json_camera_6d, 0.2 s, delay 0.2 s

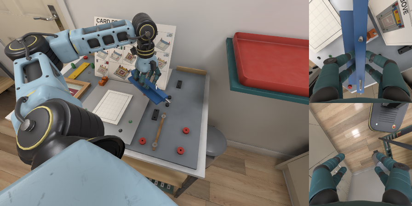R 429 335 212, -1 64 77, -77 -49 41, 70, tips 19 -43 131, 19 43 131, -19 43 131, -19 -43 131. L -29 -85 587, 1 64 77, 76 -50 41, 14, tips 18 15 129, 19 -15 130, -19 -15 130, -19 16 129. Base. Head 47 50. Camera 531, 0 -64 -77
{"right": {"position": [0.429, 0.335, 0.212], "rotation": [-0.636, 0.589, -0.498, -0.771, -0.491, 0.405], "gripper": 0.070, "thumb": [0.019, -0.043, 0.131], "index": [0.019, 0.043, 0.131], "middle": [-0.019, 0.043, 0.131], "ring": [-0.019, -0.043, 0.131]}, "left": {"position": [-0.029, -0.085, 0.587], "rotation": [-0.646, -0.580, 0.496, 0.763, -0.500, 0.409], "gripper": 0.014, "thumb": [0.018, 0.015, 0.129], "index": [0.019, -0.015, 0.130], "middle": [-0.019, -0.015, 0.130], "ring": [-0.019, 0.016, 0.129]}, "base": [0.000, 0.000, 0.000], "head": [0.818, 0.872]}

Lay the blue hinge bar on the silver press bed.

{"right": {"position": [0.429, 0.335, 0.212], "rotation": [-0.636, 0.589, -0.498, -0.771, -0.491, 0.405], "gripper": 0.070, "thumb": [0.019, -0.043, 0.131], "index": [0.019, 0.043, 0.131], "middle": [-0.019, 0.043, 0.131], "ring": [-0.019, -0.043, 0.131]}, "left": {"position": [-0.128, -0.133, 0.636], "rotation": [-0.912, -0.312, 0.267, 0.410, -0.698, 0.587], "gripper": 0.000, "thumb": [0.019, -0.017, 0.106], "index": [0.019, 0.032, 0.087], "middle": [-0.019, 0.031, 0.088], "ring": [-0.019, -0.031, 0.088]}, "base": [0.000, 0.000, 0.000], "head": [0.817, 0.872]}
